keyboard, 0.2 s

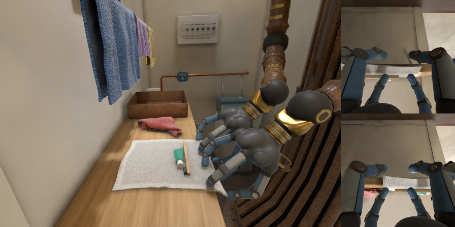R 124 347 535, -70 71 2, -52 -49 -70, 80, tips 0 -50 179, 49 0 179, 1 50 178, -49 -2 178. L 121 347 381, -70 72 1, 50 50 -71, 80, tips 0 50 179, 50 0 179, 2 -50 178, -50 2 179. Base. Camera 1202, -1 36 93, 100 3 0

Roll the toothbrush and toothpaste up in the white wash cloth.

R> a8 middle -1 -1 1 ring -1 1 1 L> a8 j1 middle -1 1 1
